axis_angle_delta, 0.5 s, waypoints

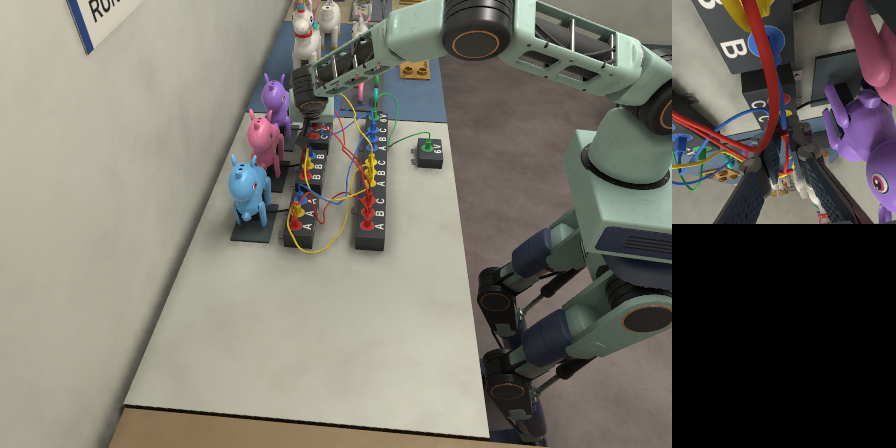R 664 -206 91, 14 -68 -71, 98 20 0, 11. Base. Camera 419 800 749, 13 -70 -70, -98 -19 1

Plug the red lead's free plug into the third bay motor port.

position: 0.0 0.2 -1.5; rotation: 0.95 -0.02 0.30 0.3; gripper: 0.0
base: 0.0 0.0 0.0
